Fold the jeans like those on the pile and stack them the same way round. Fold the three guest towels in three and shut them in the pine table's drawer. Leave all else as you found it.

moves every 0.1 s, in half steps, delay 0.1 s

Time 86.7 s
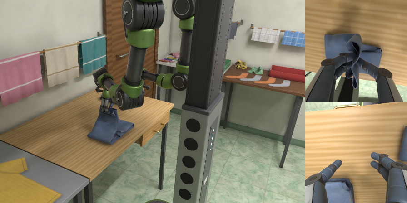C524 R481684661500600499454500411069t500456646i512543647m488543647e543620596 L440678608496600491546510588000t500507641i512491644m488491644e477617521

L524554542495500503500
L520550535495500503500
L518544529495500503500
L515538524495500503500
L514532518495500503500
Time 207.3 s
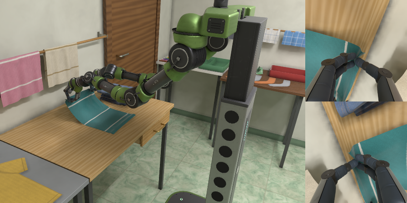C524 R400673681455586524566550444000t500496641i512506644m488507644e521633637 L375673636455586523416451521000t500506641i512492644m488491645e483633565

R489500506 L489500506
L496496502501500502500
hold
hold
hold
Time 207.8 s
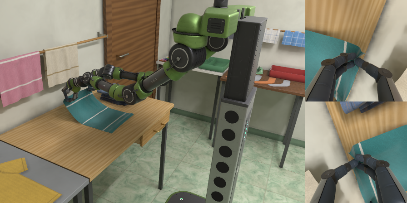C524 R397673683454585524565551444000t500496641i512506644m488507644e518630638 L372673638454585524417449521000t500506641i512492644m488491645e481630567

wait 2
R508498498 L509496495
R513498495 L516496492
R521502493 L528494485
R528502490 L540492481
R537504485501502502500 L552494475
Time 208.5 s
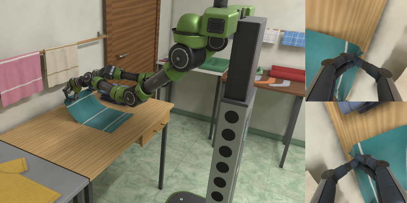C524 R398673682454585524565551444000t500496641i512506644m488507644e520631637 L374673637454585524417449521000t500506641i512492644m488491645e482632566

R546508480 L559494471
R551512476 L565498468
R554514474 L566502467
R556516473 L564510467
R556518473 L562520468
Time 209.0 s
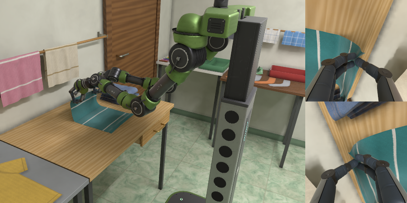C524 R407676678453585524565552444000t500496641i512506644m488507644e528640635 L386672631453585524417449521000t500506641i512492644m488491645e492643559

R555524471 L560526468
R553528472 L560532468
R551532473 L558536469
R552534475 L557540470
R551538476 L553542472
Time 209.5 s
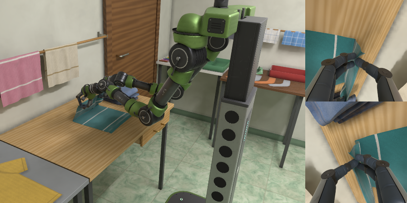C524 R417681673453585524565552444000t500496641i512506644m488507644e539648631 L397678625454585524417449521000t500506641i512492644m488491645e502651552

R547540478 L551546473
R544544477 L550548474
R541546479 L546552476
R539550480 L543554478
R535550481 L539556480
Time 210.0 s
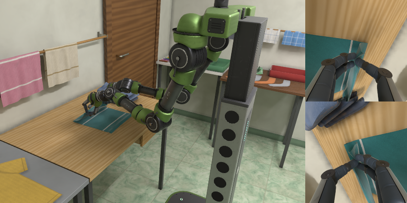C524 R426690668453585524565552444000t500496641i512506644m488507644e548653628 L407688620454585524417449521000t500506641i512492644m488491645e511656545

R531546486 L534554482
R526540489 L528548485
R518530491 L521538489
R514522493t500516491i500484492 L514528493
Rt500510495i500490495m500489495 L508514494t500489495i500510496m500512495
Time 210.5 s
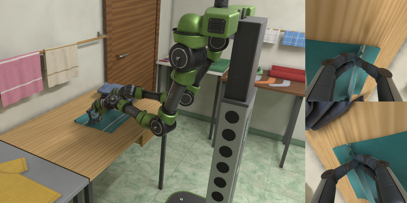C524 R431698665453585525565552444000t500496641i512506644m488507644e554656626 L413698617454585524417449521000t500506641i512492644m488491645e516658541

R506504499t500498501i500501500m500501500 Lt500502501i500499500m500501499
R504498500t500487504i500510502m500510502 L503496496t500511505i500492503m500493502
R506494499t500487505i500510502 L504494495t500514505i500490503m500491502
R508492498t500484504i500513502m500512502 L506492495t500515504i500488502m500489502
R510492497t500493502i500506501m500506501 L508494494t500506501i500494501m500495501
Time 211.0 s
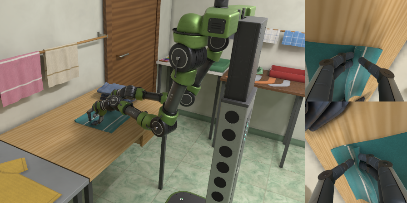C524 R432699665453585525565552444013t500485645i512514646m488515646e555656626 L413699616454585524417449521015t500517645i512485647m488485646e517659540

R512494496t500493500i500507500m500507500 L508494494t500505500i500494500m500494500
R512494496t500497500i500503500m500504500 L511494494
R513494495t500495500i500506500m500506500 L512492494t500505500i500495500m500494500
R513492495t500497500i500504500m500503500 L514492493t500503500i500497500m500497500
R514492493t500495500i500506500m500505500 L515494490t500505500i500495500m500495500
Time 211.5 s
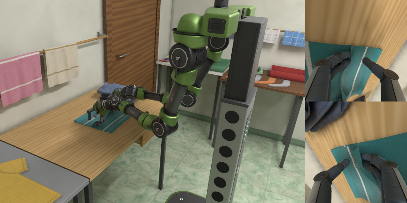C524 R434698665453585524565552444031t500476646i512523647m488523647e557657626 L415698615454585524417449521031t500525646i512477647m488476647e519659539

R516492492i500503500m500503500 L515492490
R516486492t500494500i500505500m500506500 L515484490t500506500i500494500m500494500
R516476492i500504500 L514476493
R512462494 L512462494
R507448496 L507450496
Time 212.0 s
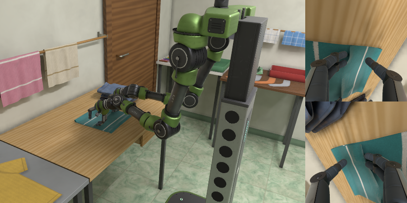C524 R437695663453585525565552444044t500469646i512529647m488530647e560658625 L418695613454585524417449521044t500531646i512470647m488470647e521660537

R498438501 L498438501
R489436506 L489436506
R479440511 L479440511
R473448514 L473450514
R480466513 L479466511
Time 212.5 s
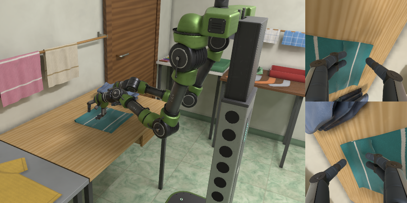C524 R435684664453585524565552444045t500468646i512530647m488531647e558657625 L416684614454585524417449521045t500532646i512469647m488469647e520659538

hold
hold
L500494500
R502496499
hold
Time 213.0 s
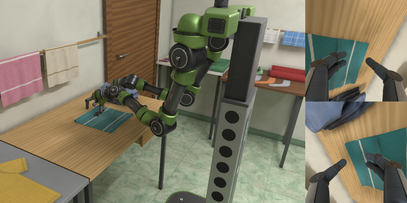C524 R433681665453585524565552444045t500468646i512530647m488531647e555656626 L414681615454585524417449521045t500532646i512469647m488469647e517659541

hold
hold
L502500499
hold
L502500499
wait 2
B504501500
B514503500
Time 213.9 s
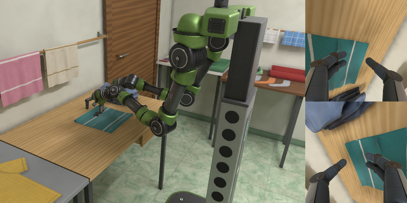C524 R433681665453585524565552444045t500468646i512530647m488531647e555656626 L414681616454585524417449521045t500532646i512469647m488469647e517658541

L498500501 B525505500
B530505499
B525505499
B513503500
hold
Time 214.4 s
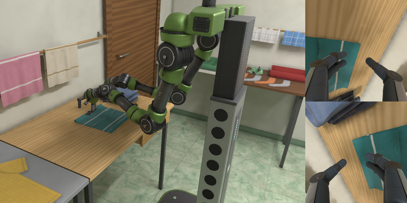C524 R420682670454585524565551444045t500468646i512530647m488531647e543656630 L400682620454586524416449521045t500532646i512469647m488469647e505658545

hold
hold
hold
hold
hold
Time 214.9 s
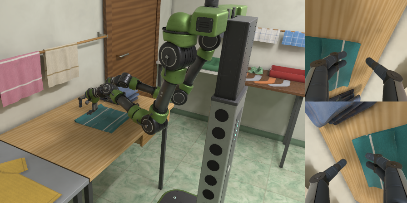C524 R422680669453585525564552444045t500468646i512530647m488531647e543656630 L402681619453585524417449521045t500532646i512469647m488469647e505658544

hold
R505494497500500500500
hold
hold
hold
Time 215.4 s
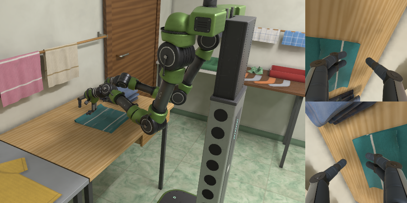C524 R422681669454585524565552444045t500468646i512530647m488531647e543656630 L402681619454585524417449521045t500532646i512469647m488469647e505658544

L500500500
hold
R500498500499500498500 L501498502499500498500
R496502502496500493500 L495502507496500493500
R488508507492500484500 L486506516492500484500
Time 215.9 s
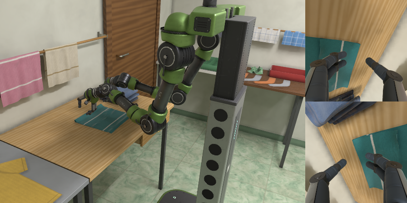C524 R421681669454586524565551444045t500468646i512530647m488531647e543656630 L402681620454586524416449521045t500532646i512469647m488469647e505658544

R481514512487500475500 L477514526487500475500
R476520515483500468500 L471520531483500468500
R476524515481500465500 L471524531481500465500
R475530513480498463500 L474528527482500462500
R479534511480498463500 L476532524482500462500
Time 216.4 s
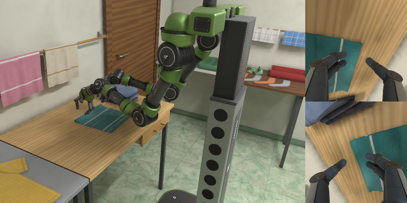C524 R417685672471594516573532439045t500468646i512530647m488531647e532651633 L397685625471594515409468525045t500532646i512469647m488469647e494653553

R481540510481500465500 L478540518483500464500
R481552512482500466500 L479552516483500468500
R482558509485500472500 L483558511485500472500
R488554507489500479500 L488554507489500479500
R493540504493500486500 L493540504493500486500
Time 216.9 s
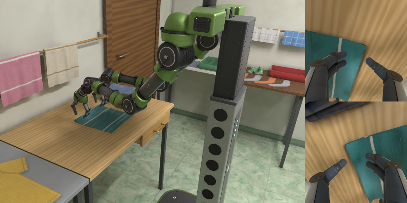C524 R413695674494600504578507437045t500468646i512530647m488531647e516640639 L393695628494600503404493528045t500532646i512469647m488469647e480642564

L497522499
R502508499
hold
hold
hold
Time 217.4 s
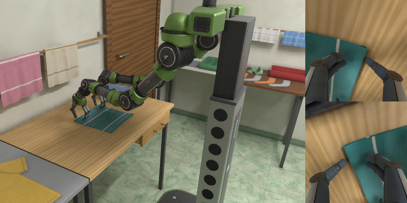C524 R413699674498600501578502437045t500468646i512530647m488531647e511635640 L392699628498600501404498528045t500532646i512469647m488469647e476638567

hold
R503500501 L502500499
R503502501 L502502499
R504504500 L504506498
R502504499 L502506499
R502506499 L502506499
R502506499 L502506499
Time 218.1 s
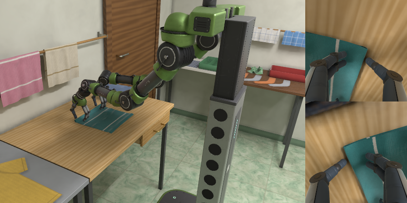C524 R413700674498600501578502437045t500468646i512530647m488531647e511635640 L392700628498600501404498528045t500532646i512469647m488469647e476638567

R502506499 L502506499
R504506498t500503500i500498500m500497500 L504508498t500497500i500503500m500503500
R505506497t500506498i500496499m500496499 L504508500t500494499i500504499m500504499
R507508496t500503500i500497500m500498500 L508508498t500497500i500503500m500502500
R506506495t500505499i500496499m500497499 L508508498t500495499i500504500m500503500
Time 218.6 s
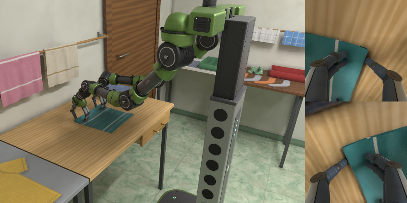C524 R413702674498600501578502437041t500471645i512529647m488529647e511634641 L392702628498600501404498528042t500529646i512470647m488471646e476638567

R506506495t500512497i500490498m500491498 L510506497t500486496i500511498m500511498
R508506494t500503500i500496500m500496500 L510506497t500476491i500519495m500519495
R509504495t500502500i500499500m500499500 L510506497t500474489i500522493m500522493
R509504495t500511497i500492499m500491499 L507504496t500480491i500519494m500518494
R509504495t500522490i500484495m500484495 L508500498t500490497i500511497m500511497
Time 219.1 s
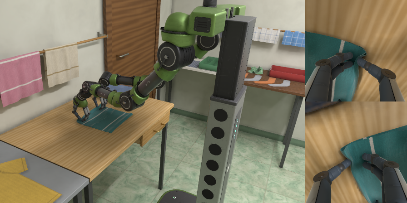C524 R414702673498600501578502437027t500478644i512522645m488522645e512635640 L394703628498600501404498528002t500507638i512488642m488488642e477639566

R510504493t500525489i500481494m500481494 L510500497t500495500i500506500m500507499
R510502493t500518492i500484495m500484495 L512504496t500494499i500506499m500508498
R509502495i500487496m500488496 L511506494i500507498
R509504495t500512495m500488496 L511508494t500492497i500508497m500510496
R509504495t500513494i500486495m500487495 L511508494t500488495i500512496m500513495
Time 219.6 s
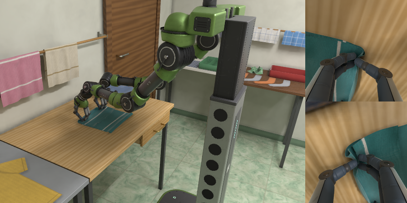C524 R415703672498600501578502437000t500494639i512512643m488511643e513637639 L395703628498600501404497528000t500505639i512492643m488490644e479640566

R508506494 L511506494t500487494i500512495m500514494
R510506493t500514494m500486495 L512508496t500486493i500513495m500514494
R510506493i500486494 L512508496t500485492i500513494m500514493
Rt500515493i500485494 L511508494m500514494
Rm500485494 L509508495i500513494
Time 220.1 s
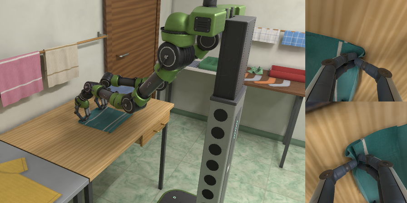C524 R416703671498600501578503437000t500494640i512511644m488510644e515638639 L396703627497600501404497528000t500504640i512493643m488492643e480641565

Rt500516492
Rm500485493
Ri500484493
Lm500514493
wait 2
R505502497 L505502497
R508496498 L504494495
R508484498500500500500 L506484495
R508470498501500502500 L508470494500500500500t500485492i500514494
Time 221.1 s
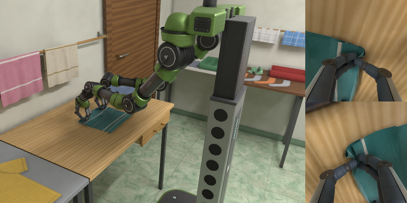C524 R416702671498600501578502437000t500494640i512511644m488510644e515639639 L397703627498600501404497528000t500504640i512493643m488493644e480642565

R510454497m500484493 L510454493501498502500
R513444495502500504500t500517491i500483492 L513442491502498504500
R521438493504500507500 L520436487504500507500t500485492i500514493m500515493
R527436491505500509500 L528436485505500509500
R534438487507500512500 L534438482506500511500
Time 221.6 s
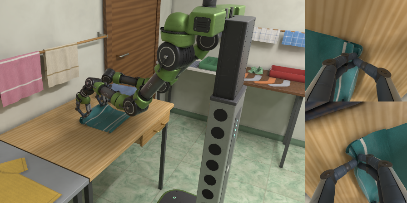C524 R418695670496600502578504437000t500494641i512511645m488511645e519642638 L399694626496600502404496527000t500503639i512494644m488493644e483645563

R540442481507500512500 L542440480507500512500m500516493
R547448478507500514500 L547444478507500514500t500485492i500515493
R552452475508500516500 L552450475508500516500
R558456472509500518500 L557456470509500518500m500516492
R559462471509500518500 L558460469509500518500i500516492m500517492
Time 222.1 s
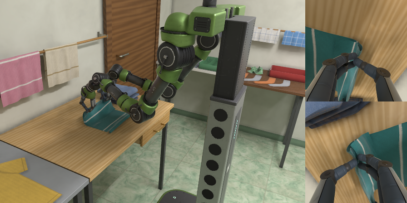C524 R426683667487599507577515438000t500494641i512511645m488511645e529649634 L406683622487599507405486527000t500502640i512494645m488493645e492651556

R563468469509500518500 L563466469509500518500t500485491
R565476468509500518500 L564472467509500518500
R566486467510500519500 L566486466510500519500t500484491m500517491
R568496466511500521500 L568496466510500519500
R568508466511500521500 L568508466510500519500
